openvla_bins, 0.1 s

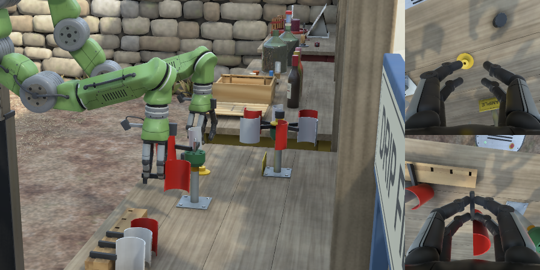R -124 97 1741, -5 97 25, 6 -24 97, 3, tips 18 -10 146, 18 10 146, -18 9 146, -18 -10 146. L -2 9 2200, -1 96 27, 49 -23 84, 37, tips 19 27 147, 18 -26 147, -18 -26 147, -18 26 146. Base. Camera 718, 1 -96 -27

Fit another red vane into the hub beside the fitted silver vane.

138 116 138 129 121 125 0 128 128 128 128 128 128 128 128 128 128 128 128 128 128 128 128 128 128 75 128 128 128 128 128 128 128 128 128 128 128 128 128 128 128
